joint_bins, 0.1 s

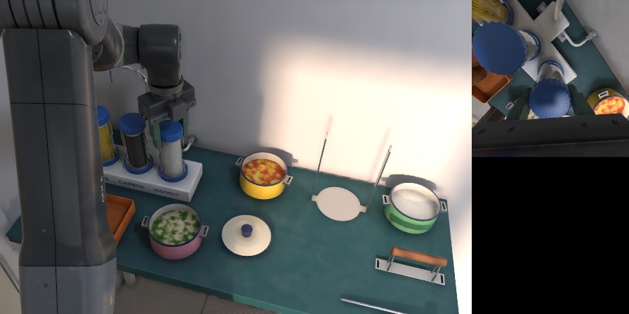R joints -13 40 80 0 59 141, 587 59 955, 0 0 -100, 79 -62 0, 58. Torso joints 466. Camera -82 -210 1602, 70 13 -70, 21 -98 4

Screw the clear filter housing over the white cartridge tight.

128 128 128 128 128 128 168 128
